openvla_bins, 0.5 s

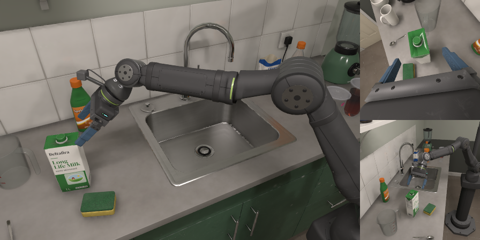R -281 22 795, -70 65 30, -22 -60 77, 110. Camera 732, 0 -79 -62

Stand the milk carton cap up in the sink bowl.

96 158 141 128 128 128 255
